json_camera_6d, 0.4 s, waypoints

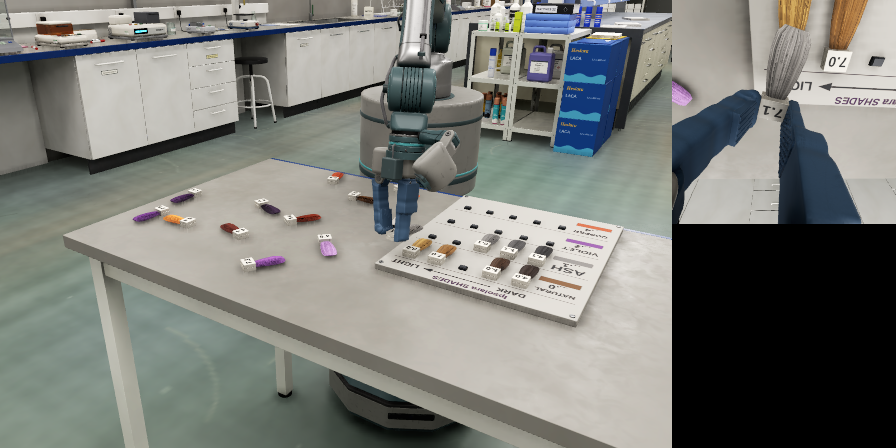R 112 17 1002, -6 98 20, 69 19 -70, 25. Base. Camera 478, 0 -92 -39
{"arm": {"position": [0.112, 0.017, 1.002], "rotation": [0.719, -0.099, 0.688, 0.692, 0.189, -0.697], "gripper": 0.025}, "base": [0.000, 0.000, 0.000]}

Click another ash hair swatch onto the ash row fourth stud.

{"arm": {"position": [0.212, -0.004, 1.054], "rotation": [0.591, -0.155, 0.791, 0.806, 0.141, -0.575], "gripper": 0.000}, "base": [0.000, 0.000, 0.000]}
